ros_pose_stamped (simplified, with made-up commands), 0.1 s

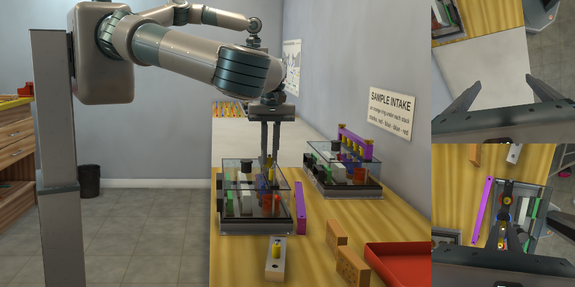R 450 -383 169, 0 0 -100, -92 40 0, 17. L 749 275 327, 0 0 -100, -89 46 0, 128. Base. Camera -164 -1388 483, 39 89 -22, 92 -40 0
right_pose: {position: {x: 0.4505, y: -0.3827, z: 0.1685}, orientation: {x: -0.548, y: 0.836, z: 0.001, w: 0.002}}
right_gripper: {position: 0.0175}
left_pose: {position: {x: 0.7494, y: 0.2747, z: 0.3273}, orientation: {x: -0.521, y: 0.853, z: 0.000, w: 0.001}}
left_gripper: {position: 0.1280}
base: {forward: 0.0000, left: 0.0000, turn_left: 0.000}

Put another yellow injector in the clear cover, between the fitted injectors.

right_pose: {position: {x: 0.4506, y: -0.3825, z: 0.1497}, orientation: {x: -0.548, y: 0.836, z: 0.001, w: 0.003}}
right_gripper: {position: 0.0005}
left_pose: {position: {x: 0.7491, y: 0.2750, z: 0.3275}, orientation: {x: -0.521, y: 0.853, z: -0.001, w: 0.000}}
